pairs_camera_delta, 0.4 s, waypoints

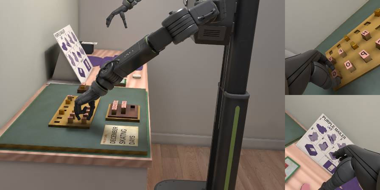R -140 -378 1984, -6 95 30, -100 -5 -2, 81, tips 13 -10 103, 18 89 104, 3 90 105, -11 90 102, -24 88 86. L -216 83 1334, -6 95 30, 99 2 12, 11, tips 13 -23 104, 13 -57 105, 5 -36 62, -8 -34 55, -18 -33 50. Base. Camera 1343, 6 -95 -30

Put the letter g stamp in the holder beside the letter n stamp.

R: position x=+0 y=+0 z=+0 rotation rx=+0.0 ry=+0.0 rz=+0.1 | L: position x=+0 y=+4 z=+1 rotation rx=+0.1 ry=+0.0 rz=+0.3 grip=-7 thumb thumb_x=+0 thumb_y=-6 thumb_z=+0 index index_x=+0 index_y=+4 index_z=+0 middle middle_x=+0 middle_y=-1 middle_z=-1 ring ring_x=+0 ring_y=+0 ring_z=+0 little little_x=+0 little_y=+0 little_z=-1 | base forward=+0 left=+0 turn_left=+0.0
